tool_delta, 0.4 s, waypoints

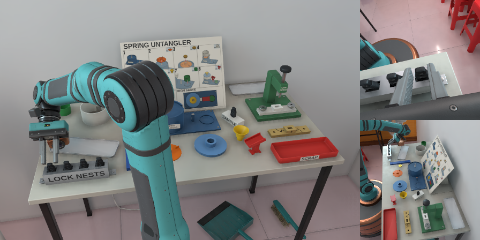R -406 692 715, 14 57 -81, -99 0 -16, 25. Base. Camera 771, 0 60 80, 100 0 0

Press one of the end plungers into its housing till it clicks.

R506500484501500499500 B500500500
